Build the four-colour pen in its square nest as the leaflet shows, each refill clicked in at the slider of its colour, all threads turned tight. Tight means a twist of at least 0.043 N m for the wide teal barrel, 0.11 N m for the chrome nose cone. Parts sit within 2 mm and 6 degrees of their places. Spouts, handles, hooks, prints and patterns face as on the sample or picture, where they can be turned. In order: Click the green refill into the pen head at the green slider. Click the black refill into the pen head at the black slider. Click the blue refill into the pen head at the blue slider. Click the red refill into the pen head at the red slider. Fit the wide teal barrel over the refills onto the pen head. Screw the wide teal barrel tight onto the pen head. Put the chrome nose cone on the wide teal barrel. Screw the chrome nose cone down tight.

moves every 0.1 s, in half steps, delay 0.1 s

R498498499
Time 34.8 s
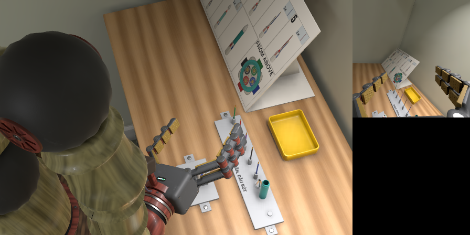C558 R507705376549507587581459458132e467597318

B495499500
B483495500
B468490500
R487492495 B456486499
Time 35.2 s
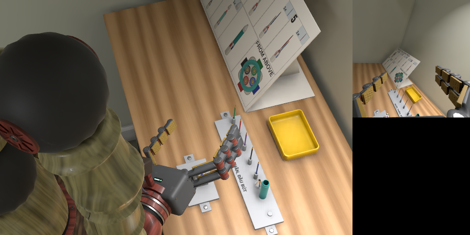C558 R504706376549507587581460458132e464597317

B450485499
B451486499
B460489500
B475493500
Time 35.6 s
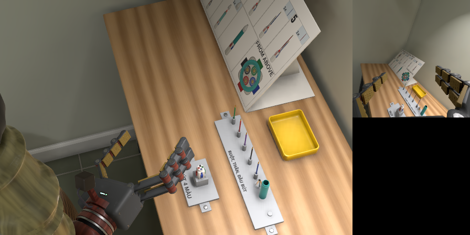C558 R482705369549507587581459457132e445597312

hold
hold
hold
hold
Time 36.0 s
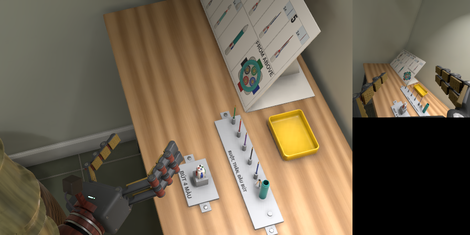C558 R480705368549507587581460457132e439597310

hold
R492496499496496499460
R499500502494490498460
R504504506489482496460
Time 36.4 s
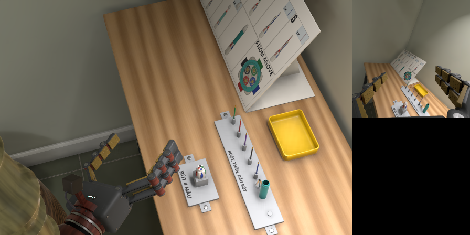C558 R479705368548508587581459459132e438597310

R504506508483476494500
R500508511476468489500
R499510515471460487460
R503512516465454485460
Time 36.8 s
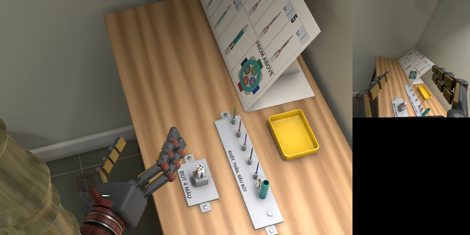C558 R480707371530518594585450482114e438594313

R505512517459450483460
R505512517456448482460
R505514515456448480460
R503514514457450478460
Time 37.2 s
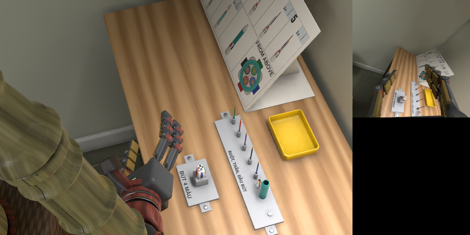C558 R481711374500544590576442529077e436588321

R503514514457450478460
R505512515458452476460
R507512515459452472460
R508512513462454469500
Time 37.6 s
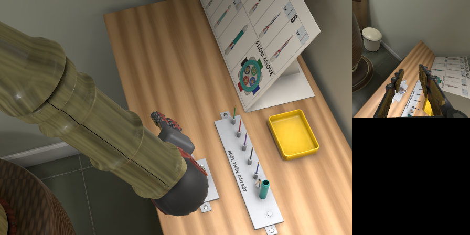C558 R482714378480571568548447569041e433583330

R506512513465456468500
R506510513466458464500
R508510513469458461500
R509510516472458460500
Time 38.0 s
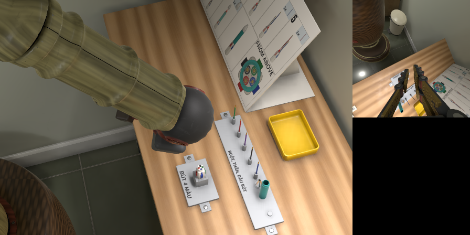C558 R484718381482590540510461591014e427580337

R509512516472460465500
R508514518473458469500
R510514519473454469500
R511516521479456465500
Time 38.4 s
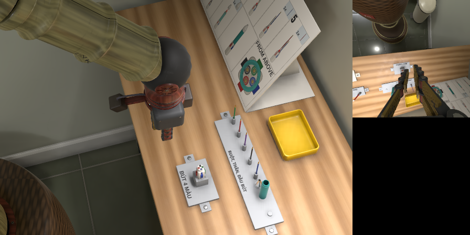C558 R486721385497598518473482595014e422579342

R513516524486460461500
R512518526500472458500
R513518530513482458500
R513520530521490459500
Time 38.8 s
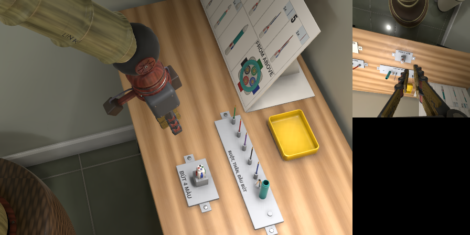C558 R490725391521597514448499585014e418579345

R514520531525494460500
R514522531526496463500
R514520531526496465500
R514522531525498466500
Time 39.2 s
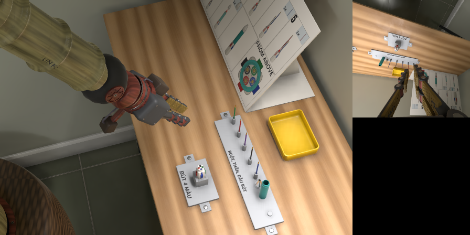C558 R493730398545584531443500582014e417583345

R514522531525498466500
R514522531522502470500
R515522529518508473500
R516522525513516481500
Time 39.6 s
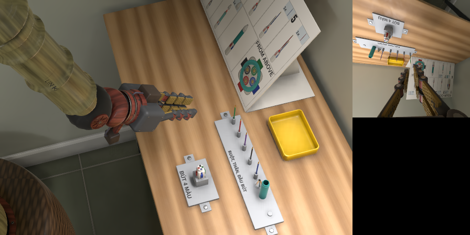C558 R496735405560568542442500582014e423591352

R514522520509522488500
R511516517505524493500
R509512512502520494500
R504508506501514496500
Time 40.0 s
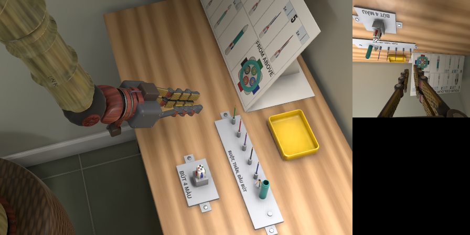C558 R500739411573558537455500589014e428599362

R501504503501510498500
hold
hold
hold
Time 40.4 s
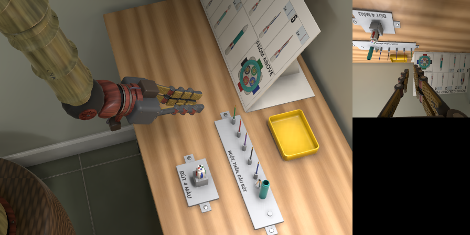C558 R501741412575557533461500592014e428602367

hold
hold
R497496497
R497494497
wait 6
R501500498
R504504501500502500500
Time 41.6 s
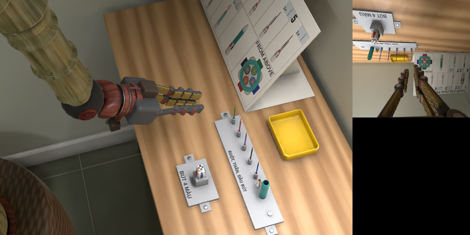C558 R500740412575557533460500592014e428601367

R514514509500504500500
R525526518500508500500
R541540528500512500500
R550550531500514500500
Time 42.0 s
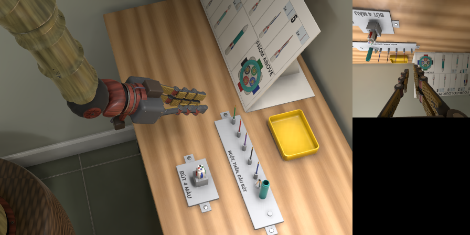C558 R504744414576557530463500593014e431605370

R551550529500512500500
R545542523500510500500
R535528515
R526518510500502500500
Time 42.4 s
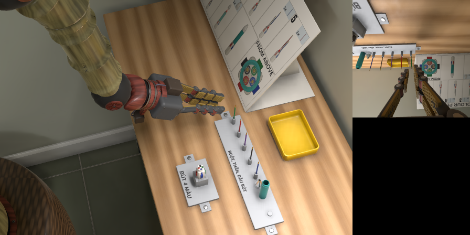C558 R514755421578558523472500596014e440616381

R518508504
R508504501
R503498499
hold
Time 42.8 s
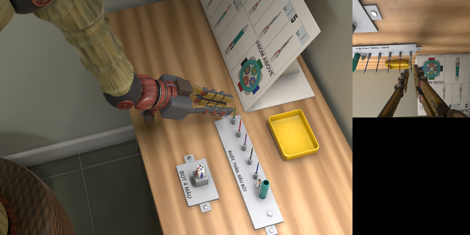C558 R519758423579558522473500596014e443619383

hold
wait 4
R500498500
R504500501
R510504502
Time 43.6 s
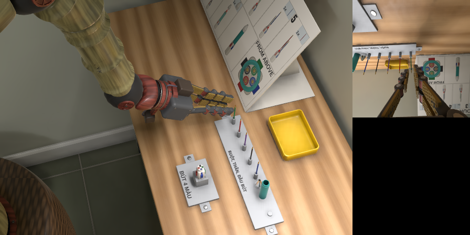C558 R519758423579558522473500596014e443619383

R514508503
R512506502
R506502500501500498485
R503498499
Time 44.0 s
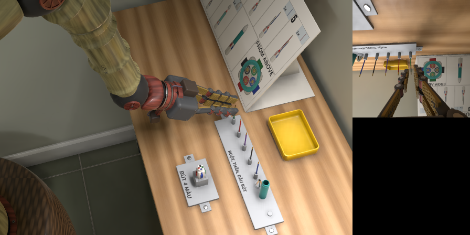C558 R522760424579558522473500596014e445621383

hold
R500496500
hold
hold
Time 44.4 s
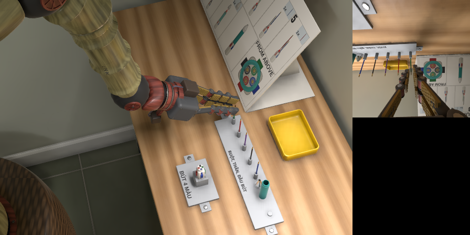C558 R522761424579557522473500596007e445622384

hold
hold
hold
R499492497
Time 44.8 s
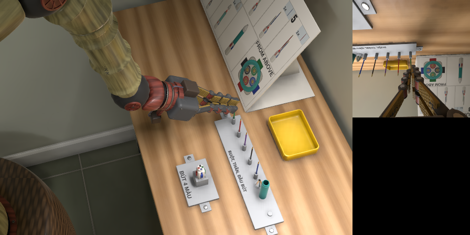C558 R522761424579557522473500596001e445622384

R499484497
R499468497
R497452497
R493438491
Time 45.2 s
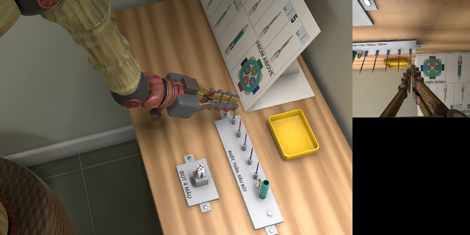C558 R523757424579557522473500596001e445620383

R487436478
R477448453
R464464429
R454474411
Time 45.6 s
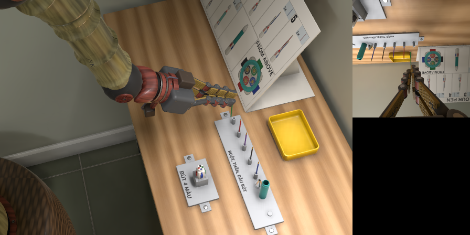C558 R519746417579557523473500596001e439610376

R448474403
R447476400
R448474403500502500500
R455480413
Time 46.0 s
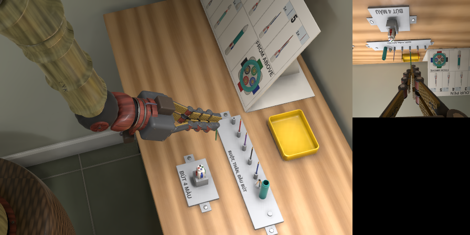C558 R508741397579557523472500596001e433602363

R462486429
R477500453
R486514474
R495516490
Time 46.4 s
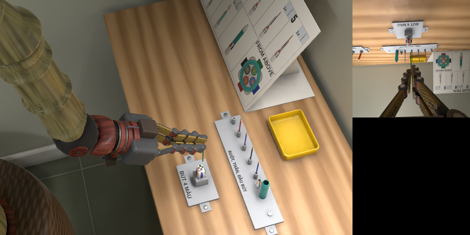C558 R502740384579557522473500596001e428599355

R497508497
R497500497
R497498497
hold
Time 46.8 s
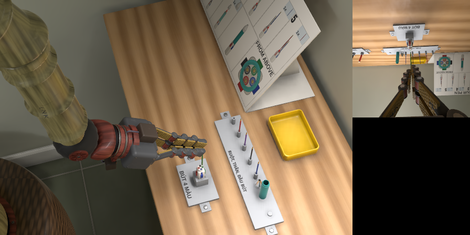C558 R502742384579557522473500596001e430601356

hold
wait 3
R499498497
R499500497
R499504497
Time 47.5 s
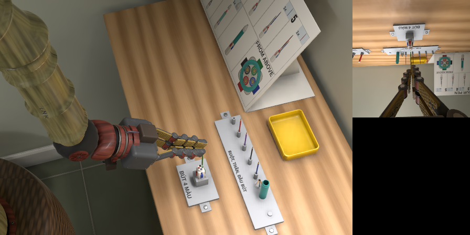C558 R502742384579557522473500596001e430601356

R499504497
R499504497
R498506499
R496508499
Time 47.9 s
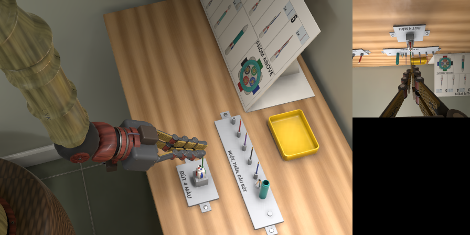C558 R502744384579557522473500596001e431602356

R496508499
R499504497
R499500497
hold
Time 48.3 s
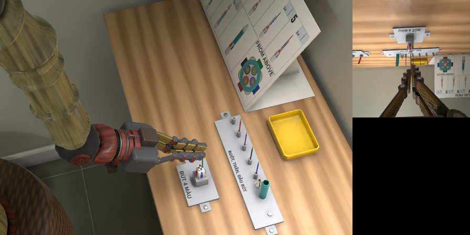C558 R502746384579557522473500596001e433604358

hold
R496498499
R496502499
R496506499
R497510497
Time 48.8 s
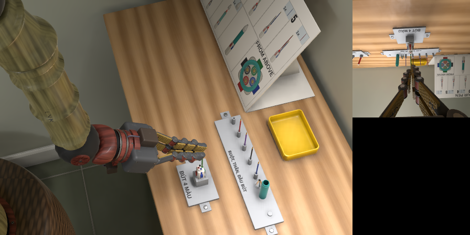C558 R502746384579557522473500596001e433604358

R497512497
R497512497
R494514498
R494514498
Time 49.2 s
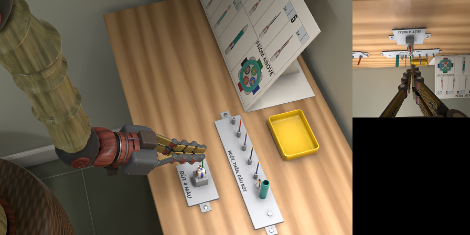C558 R502748384580556522473500596001e434606359

hold
hold
R495508496
R495502496498500506510
R497500497499500504508
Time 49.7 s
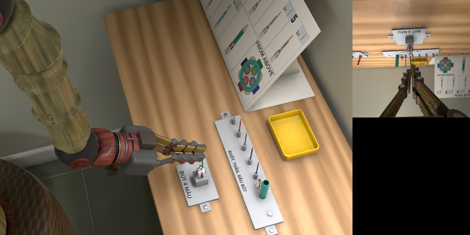C558 R502748384580556522473500596001e435607359

hold
hold
hold
hold
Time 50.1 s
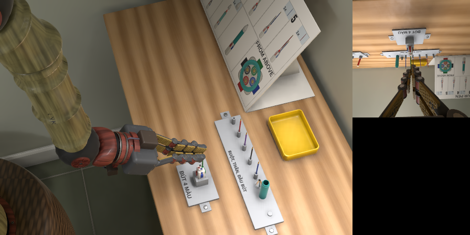C558 R502748384579557522473500596006e434606359

hold
R496492499
R496486499
R498472499
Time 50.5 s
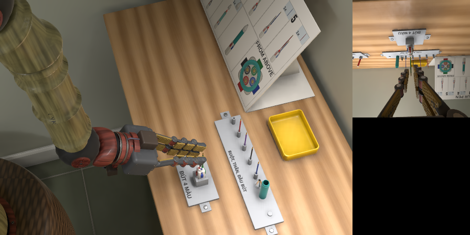C558 R501748384579557522473500596014e434606359

R502460501500502500500
R514460514500508500500
R529468532500514500500
R548488549500524500500
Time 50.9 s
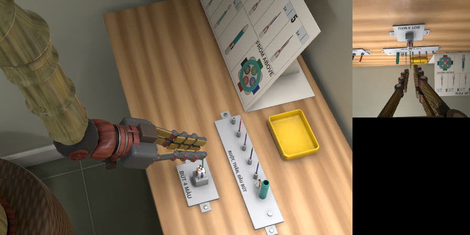C558 R502743384579557521474500597014e430601357

R558510557500530500500
R559538549500534500500
R557554531500532500500
R550558508502526501500
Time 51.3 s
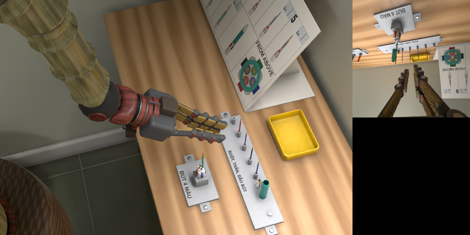C558 R514744396582558504495500600014e435605371

R543552494502520501500
R534540489
R529528491501504498500
R519514494501502498500
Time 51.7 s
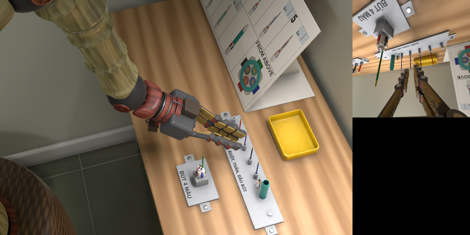C558 R523755397581558492510500600014e445616380

R510506497
hold
R499498497
hold
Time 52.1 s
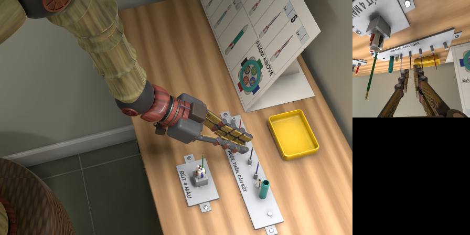C558 R527758397581558491511500599014e448619380

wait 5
R501498498
R503500497
R510504495
R515508495
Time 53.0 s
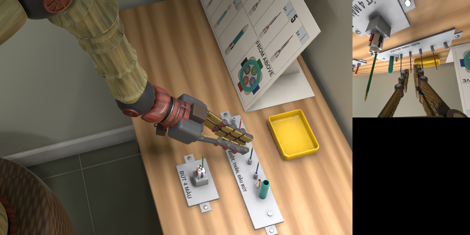C558 R527759397581558491511500599014e448620380

R512506496
R506502496500500500486
R501500498
R501498498
